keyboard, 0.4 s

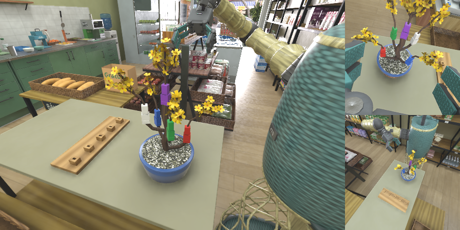R 62 97 606, -34 66 -67, -89 -1 45, 112. Base. Camera 1375, 0 53 85, 100 0 0

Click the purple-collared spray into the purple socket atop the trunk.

> d6 r6 w12
